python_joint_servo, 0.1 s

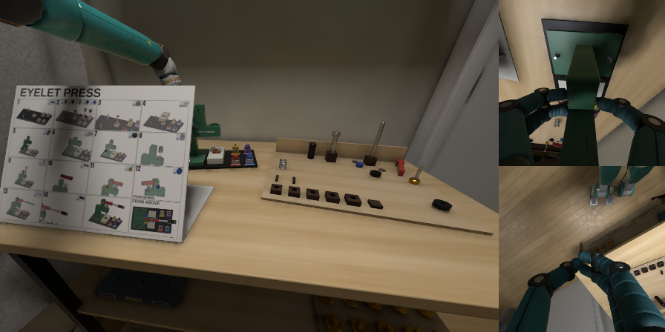R joints 98 91 -54 126 118 -102 -28, 332 -272 335, 0 1 -100, 0 100 1, 0, tips 0 -7 145, 12 3 146, -12 3 146. L joints 73 79 -72 46 -58 72 19, 539 565 122, 22 -26 -94, 75 66 -1, 37, tips 0 29 130, 12 -26 131, -12 -26 131. Torso joints 467. Base. Head 37 26. Camera 181 55 267, 72 54 -44, 60 -80 0
right.servo_j([1.709, 1.595, -0.938, 2.193, 2.064, -1.773, -0.487])
right.gripper.move(0.000)
right.move_thumb(0.000, -0.007, 0.145)
right.move_index(0.012, 0.003, 0.146)
right.move_middle(-0.012, 0.003, 0.146)
left.servo_j([1.268, 1.380, -1.264, 0.803, -1.006, 1.264, 0.328])
left.gripper.move(0.037)
left.move_thumb(0.000, 0.029, 0.130)
left.move_index(0.012, -0.026, 0.131)
left.move_middle(-0.012, -0.026, 0.131)
torso.move(0.467)
base.move(0.000, 0.000, 0.000)
head.move(0.644, 0.454)

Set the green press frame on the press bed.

right.servo_j([1.711, 1.596, -0.937, 2.193, 2.066, -1.774, -0.487])
right.move_thumb(0.000, -0.006, 0.145)
right.move_index(0.012, 0.002, 0.146)
right.move_middle(-0.012, 0.002, 0.146)
left.servo_j([1.268, 1.380, -1.265, 0.804, -1.007, 1.266, 0.329])
left.gripper.move(0.040)
left.move_thumb(0.000, 0.030, 0.130)
left.move_index(0.012, -0.029, 0.131)
left.move_middle(-0.012, -0.028, 0.131)
